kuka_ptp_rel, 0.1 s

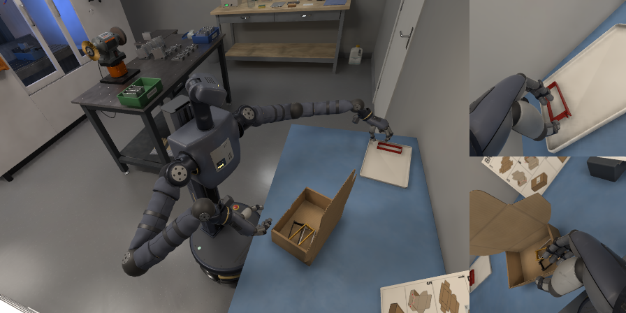R joints 40 66 -17 136 81 -69 120, 445 -156 1041, 14 92 -36, 79 -32 -52, 34, tips 15 23 125, 21 71 126, 4 71 125, -12 72 122, -28 73 109. L joints 46 65 -25 53 80 -49 -24, 618 659 871, 26 3 -97, -96 -9 -26, 36, tips 15 -21 125, 24 -72 126, 7 -72 125, -10 -40 66, -22 -39 60. Torso joints 589. Base. Camera 748 -549 1783, -52 52 -67, 77 62 -12

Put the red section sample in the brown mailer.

L: PTP_REL {A1 -0.38, A2 -0.39, A3 -0.35, A4 -0.01, A5 -1.12, A6 1.08, A7 1.53}
L: GRIP(24.8)
